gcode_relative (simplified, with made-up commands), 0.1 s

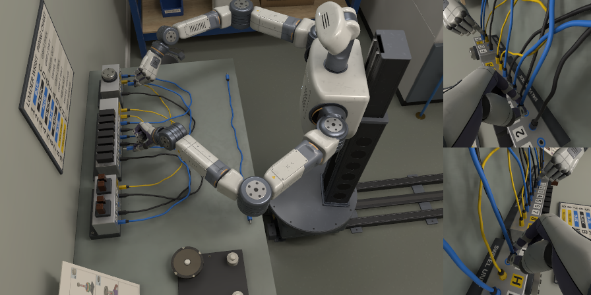R 776 -83 82, 77 13 -63, -17 99 0, 0, tips 14 35 125, 17 55 126, 6 44 66, -10 42 58, -22 41 53. L 724 221 82, 75 23 -62, -17 97 15, 0, tips 15 -36 125, 16 -56 127, 7 -44 66, -10 -42 59, -22 -41 53. Base. Camera 354 1064 1322, 5 -57 -82, -100 -6 -2

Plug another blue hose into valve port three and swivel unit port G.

T1 G91 G1 X1.3 Y0.8 Z-4.1 A0.0 B0.0 C-0.5 S0.0
T2 G91 G1 X0.9 Y-1.0 Z-4.3 A0.1 B0.5 C0.0 S0.0
